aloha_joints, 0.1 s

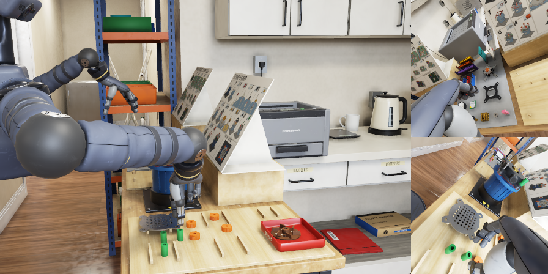R joints 102 97 -114 120 112 -55 -55, 365 -346 70, 0 0 -100, 40 92 0, 31, tips 15 24 125, 24 70 126, 6 70 125, -10 41 66, -21 39 59. L joints 66 71 -41 126 70 -91 47, 472 305 240, 0 0 -100, -100 0 0, 96, tips 15 12 123, 21 -106 124, 4 -106 125, -13 -107 122, -28 -104 102. Torso joints 635. Base. Camera -62 -1149 446, 52 83 -20, 85 -53 -1
[1.153, 1.240, -0.723, 2.196, 1.227, -1.589, 0.815, 1.00, 0.015, 0.012, 0.123, 0.021, -0.106, 0.124, 0.004, -0.106, 0.125, -0.013, -0.107, 0.122, -0.028, -0.104, 0.102, 1.779, 1.693, -1.998, 2.098, 1.959, -0.953, -0.954, 0.32, 0.015, 0.024, 0.125, 0.024, 0.070, 0.126, 0.006, 0.070, 0.125, -0.010, 0.041, 0.066, -0.021, 0.039, 0.059, 0.635, 0.000, 0.000, 0.000]

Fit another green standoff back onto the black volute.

[1.153, 1.240, -0.723, 2.196, 1.227, -1.590, 0.816, 1.00, 0.015, 0.012, 0.123, 0.021, -0.106, 0.124, 0.004, -0.106, 0.125, -0.013, -0.107, 0.122, -0.028, -0.104, 0.102, 1.751, 1.671, -2.025, 2.074, 1.973, -0.918, -1.013, 0.32, 0.015, 0.024, 0.125, 0.024, 0.070, 0.126, 0.006, 0.070, 0.126, -0.010, 0.041, 0.065, -0.021, 0.039, 0.059, 0.635, 0.000, 0.000, 0.000]
